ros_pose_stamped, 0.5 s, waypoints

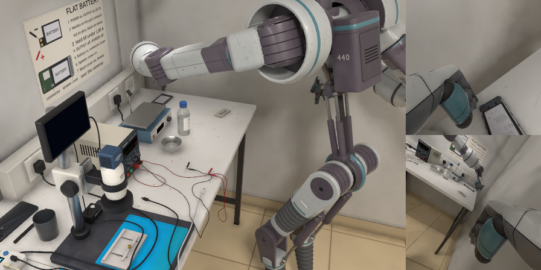R 255 -387 76, 23 13 -97, 84 47 26, 0, tips 29 54 100, 26 60 154, 8 54 93. L 909 22 32, 0 0 -100, -42 91 0, 0, tips 30 -54 100, 26 -59 153, 8 -55 93. Base. Camera -591 1029 872, 64 -55 -53, -65 -76 0
right_pose: {position: {x: 0.2549, y: -0.3871, z: 0.0761}, orientation: {x: 0.501, y: 0.856, z: 0.112, w: 0.066}}
right_gripper: {position: 0.0000}
right_thumb: {thumb_x: 0.0292, thumb_y: 0.0543, thumb_z: 0.0998}
right_index: {index_x: 0.0258, index_y: 0.0596, index_z: 0.1536}
right_middle: {middle_x: 0.0085, middle_y: 0.0542, middle_z: 0.0930}
left_pose: {position: {x: 0.9090, y: 0.0219, z: 0.0321}, orientation: {x: 0.218, y: -0.976, z: 0.000, w: 0.001}}
left_gripper: {position: 0.0000}
left_thumb: {thumb_x: 0.0298, thumb_y: -0.0539, thumb_z: 0.1000}
left_index: {index_x: 0.0261, index_y: -0.0594, index_z: 0.1535}
left_middle: {middle_x: 0.0082, middle_y: -0.0545, middle_z: 0.0928}
base: {forward: 0.0000, left: 0.0000, turn_left: 0.000}

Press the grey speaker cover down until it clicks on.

right_pose: {position: {x: 0.2547, y: -0.3870, z: 0.0758}, orientation: {x: 0.501, y: 0.856, z: 0.113, w: 0.066}}
right_thumb: {thumb_x: 0.0293, thumb_y: 0.0549, thumb_z: 0.0992}
right_index: {index_x: 0.0251, index_y: 0.0599, index_z: 0.1537}
right_middle: {middle_x: 0.0084, middle_y: 0.0542, middle_z: 0.0934}
left_pose: {position: {x: 0.9115, y: 0.0211, z: 0.0180}, orientation: {x: 0.218, y: -0.976, z: 0.000, w: -0.001}}
left_thumb: {thumb_x: 0.0300, thumb_y: -0.0555, thumb_z: 0.1005}
left_index: {index_x: 0.0260, index_y: -0.0604, index_z: 0.1535}
left_middle: {middle_x: 0.0082, middle_y: -0.0545, middle_z: 0.0927}
base: {forward: -0.0001, left: 0.0000, turn_left: 0.000}
